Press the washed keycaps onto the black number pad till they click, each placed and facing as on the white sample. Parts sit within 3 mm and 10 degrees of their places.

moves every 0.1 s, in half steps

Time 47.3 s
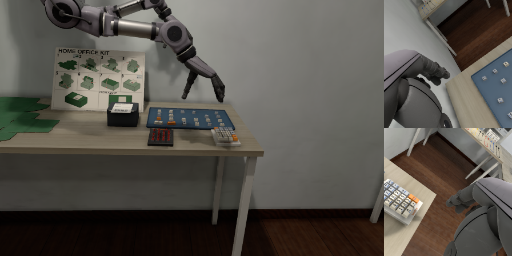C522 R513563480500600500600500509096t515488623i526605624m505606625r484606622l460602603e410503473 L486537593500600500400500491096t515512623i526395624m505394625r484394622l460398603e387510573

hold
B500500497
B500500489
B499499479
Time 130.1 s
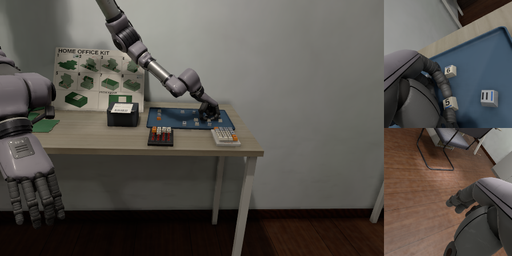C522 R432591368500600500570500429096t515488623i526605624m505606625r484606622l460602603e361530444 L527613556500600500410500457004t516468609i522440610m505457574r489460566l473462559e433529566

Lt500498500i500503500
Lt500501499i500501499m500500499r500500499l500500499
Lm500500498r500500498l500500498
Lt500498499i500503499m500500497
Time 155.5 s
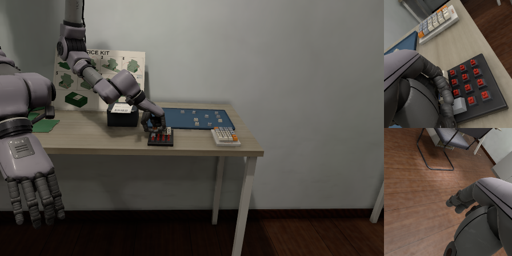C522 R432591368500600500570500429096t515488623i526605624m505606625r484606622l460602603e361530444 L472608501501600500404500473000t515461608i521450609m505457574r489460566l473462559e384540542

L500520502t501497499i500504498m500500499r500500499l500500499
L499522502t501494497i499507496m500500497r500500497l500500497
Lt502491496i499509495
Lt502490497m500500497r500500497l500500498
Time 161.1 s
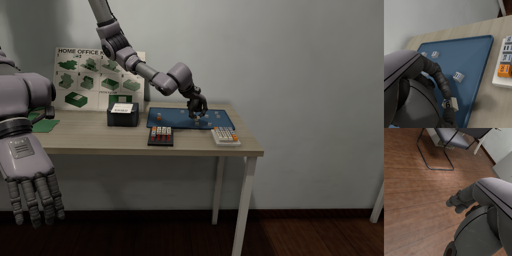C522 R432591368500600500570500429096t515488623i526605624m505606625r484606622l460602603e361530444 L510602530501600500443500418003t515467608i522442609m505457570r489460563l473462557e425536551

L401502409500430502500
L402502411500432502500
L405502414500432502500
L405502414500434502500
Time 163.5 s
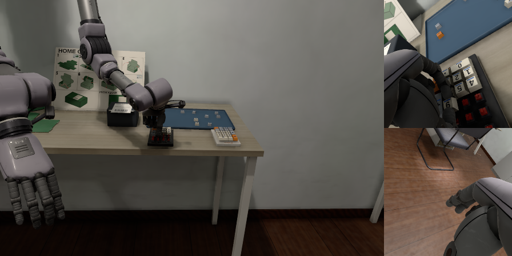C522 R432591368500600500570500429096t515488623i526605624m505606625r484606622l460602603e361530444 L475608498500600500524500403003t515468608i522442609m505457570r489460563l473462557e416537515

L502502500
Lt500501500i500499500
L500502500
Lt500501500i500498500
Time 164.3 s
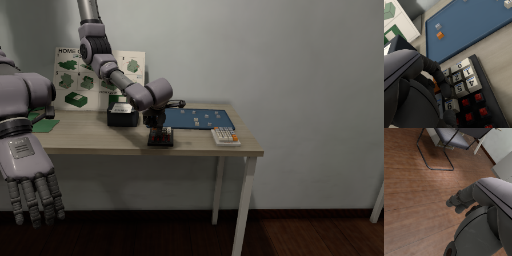C522 R432591368500600500570500429096t515488623i526605624m505606625r484606622l460602603e361530444 L475607498500600500524500403008t515470608i522438609m505457570r489460563l473462557e416537515

L500490500
Li500499500m500500502r500500501l500500501
Lm500500503r500500502l500500502
Lt500499500r500500503l500500502
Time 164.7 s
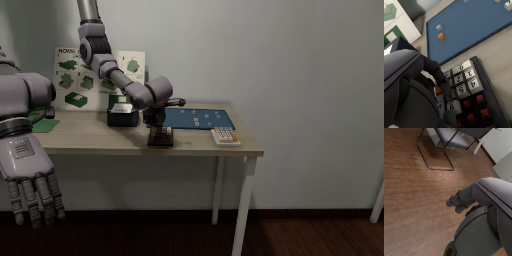C522 R432591368500600500570500429096t515488623i526605624m505606625r484606622l460602603e361530444 L475606498500600500524500403009t515471608i522437609m505457573r489460564l473462558e416537515

Lt500497500i500501500m500500502l500500502
L500498500t500495500i499504500
hold
Lt500497500i499505500
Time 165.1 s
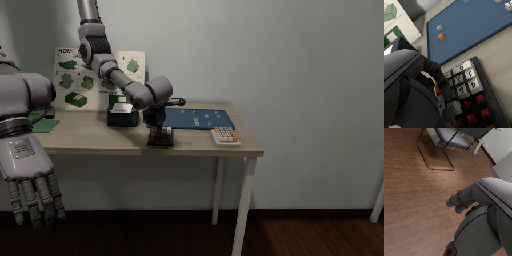C522 R432591368500600500570500429096t515488623i526605624m505606625r484606622l460602603e361530444 L475606498500600500524500403002t515466608i522441609m505457574r489460566l473462559e416537515

Lt500498500i499505500
L500502500t500498500i499505500
L500506500t500497500i499505500
L500510500t500496500i499505500
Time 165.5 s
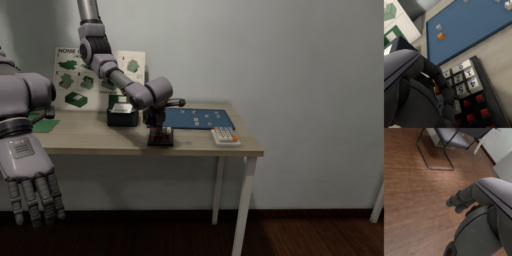C522 R432591368500600500570500429096t515488623i526605624m505606625r484606622l460602603e361530444 L475606498500600500524500403000t515464608i521447609m505457574r489460566l473462559e416537515

L500514500t500496500
L500516502t500496500
L500516500t500496500
L499520502
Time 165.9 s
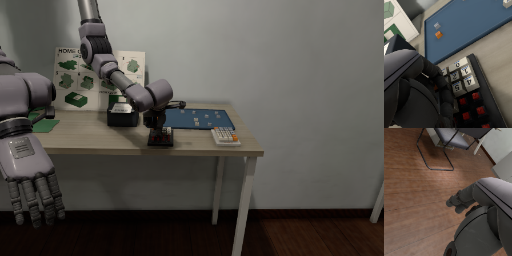C522 R432591368500600500570500429096t515488623i526605624m505606625r484606622l460602603e361530444 L476608498500600500524500403000t515460608i521449609m505457574r489460566l473462559e417537515

L497522503t501500501i500500501
L495520503t502499500i500503499m500500499r500500499l500500499
Lt502495498i499506497m500500497r500500497l500500497
L495520503499502502500t502492497i499508496
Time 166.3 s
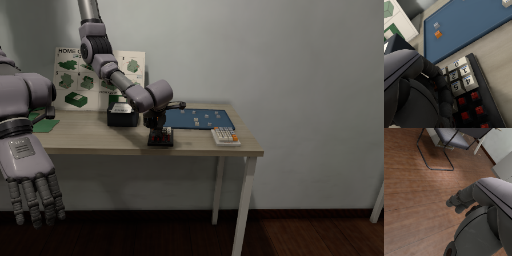C522 R432591368500600500570500429096t515488623i526605624m505606625r484606622l460602603e361530444 L476609498501600501524500403000t514460606i521451607m505457572r489460564l473462557e417537514

L495518503m500500497r500500497l500500498
Lt503492498m500500497r500500497l500500498
L495512503t503493498l500500498
L495492503t502497500i500501500m500500499r500499500l500500499
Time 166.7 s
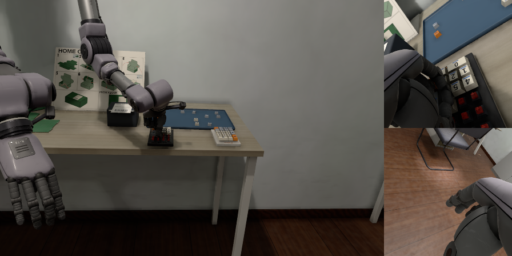C522 R432591368500600500570500429096t515488623i526605624m505606625r484606622l460602603e361530444 L476609498500600500524500403000t514459606i521451607m505457569r489460561l473462555e417537515

L498470509500504502500t502506502i501491502m500500503r500500503l500500503
L521460536500524500500t501512502i501485502m500500505r500500505l500500504
L545466567500548500500t500512503i501486502m500500505l500500504
L559482591500566500500t500507501
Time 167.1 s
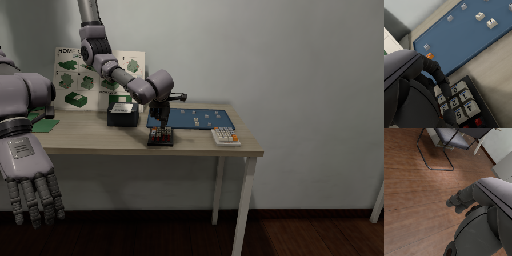C522 R432591368500600500570500429096t515488623i526605624m505606625r484606622l460602603e361530444 L481602507499600500501500400009t515470609i522436610m505457574r489460565l473462559e414539522

L563494598500572500500t500503500
L565500599500574500500
L567500599500572498500
L567500599500572498500
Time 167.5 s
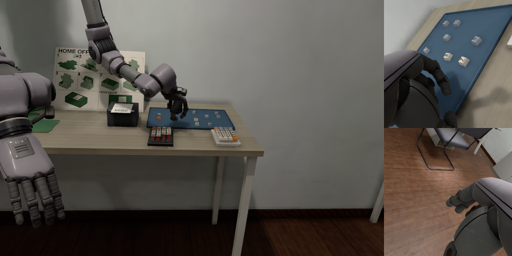C522 R432591368500600500570500429096t515488623i526605624m505606625r484606622l460602603e361530444 L495602528499600500451500413011t515472608i523435610m505457574r489460566l473462560e414540545

L567500599500574498500
L565500595500572498500
L563502596500570498500
L555510583498560499500
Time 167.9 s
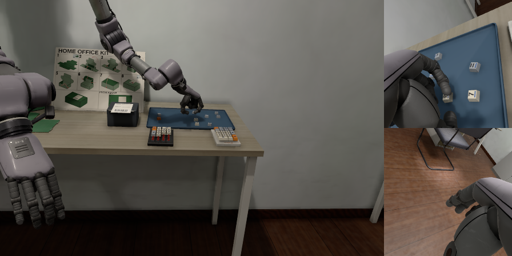C522 R432591368500600500570500429096t515488623i526605624m505606625r484606622l460602603e361530444 L508602547500600501415500447011t515472608i523435610m505457574r489460566l473462560e418532572

L545522567498550499500
L529530542498532499500
L513534521498516500500
L503522505498506500500
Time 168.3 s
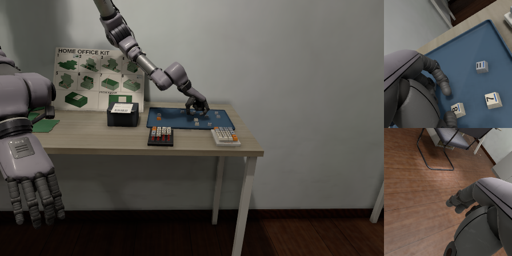C522 R432591368500600500570500429096t515488623i526605624m505606625r484606622l460602603e361530444 L513608555499600500406499465011t515472608i523435610m505457574r489460566l473462560e422527580

L500510502
hold
hold
L500510500
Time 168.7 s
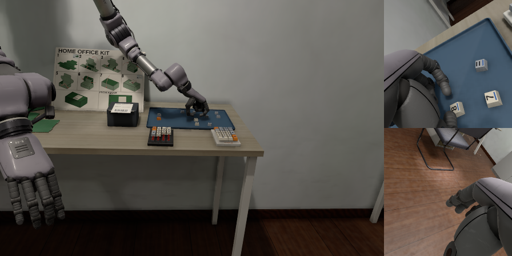C522 R432591368500600500570500429096t515488623i526605624m505606625r484606622l460602603e361530444 L513609555500600500406500466011t515472608i523435610m505457574r489460566l473462560e422527579

L500518500
L500520498
L500516500t500497500i500502500
L500510500t500493500i499506500
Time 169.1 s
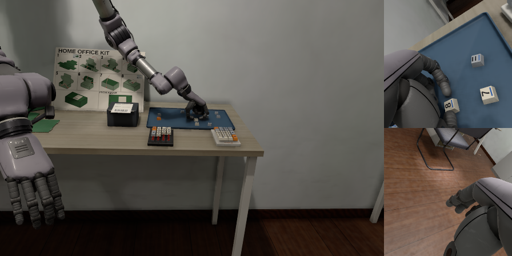C522 R432591368500600500570500429096t515488623i526605624m505606625r484606622l460602603e361530444 L513612555500600500406500466009t515471609i522436610m505457574r489460566l473462560e422529577

L500506502t500494500
Lt500497500i499506500
Lt500502500
Lt500502499i500502498m500500499r500500499l500500499
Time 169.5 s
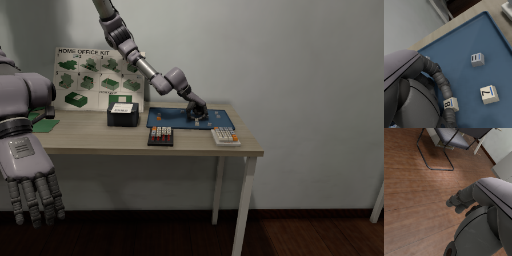C522 R432591368500600500570500429096t515488623i526605624m505606625r484606622l460602603e361530444 L513613555500600500406500466004t515468609i522442611m505457574r489460566l473462560e422529576

Li500501498m500500498r500500498l500500498
Lt501497499i500502499m500500497
Lr500500498l500500498
Lm500500498
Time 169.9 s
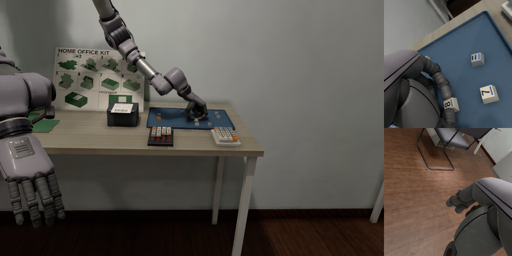C522 R432591368500600500570500429096t515488623i526605624m505606625r484606622l460602603e361530444 L513613555500600500406500466004t516468608i522442610m505457571r489459563l473462557e422529576

Lt500498499
L500498498
L497478497500506500500
L494456491500516500500
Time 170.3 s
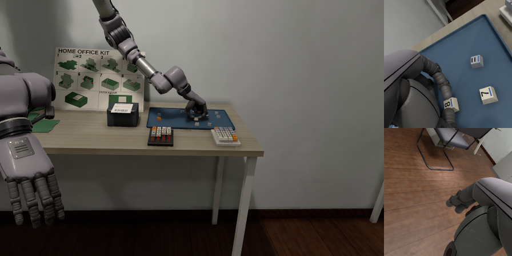C522 R432591368500600500570500429096t515488623i526605624m505606625r484606622l460602603e361530444 L513610555500600500405500468004t515468608i522442610m505457570r489460563l473462557e422528578

L487448479500538500500
L481458464500558500500
L475474455500572500500
L474486453500576500500
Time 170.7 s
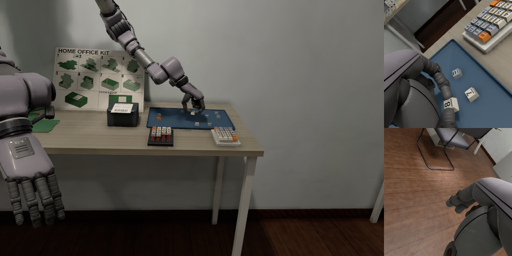C522 R432591368500600500570500429096t515488623i526605624m505606625r484606622l460602603e361530444 L508602547500600501400500510004t515468608i522442610m505457570r489460563l473462557e420522588

L474492453498576500500
L474496453498576500500
L474498453498576500500
L475500455500576500500
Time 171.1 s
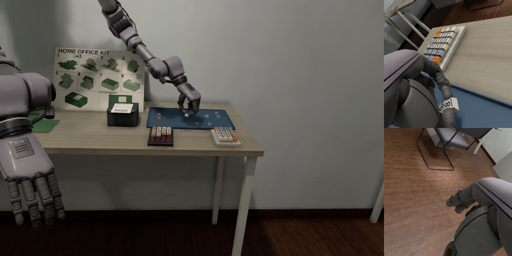C522 R432591368500600500570500429096t515488623i526605624m505606625r484606622l460602603e361530444 L503602537500600500420500559004t515468608i522442610m505457570r489460563l473462557e421518592

L475500455500576500500
L474500453499576502500
L474500451499578502500
L476498452499578502500
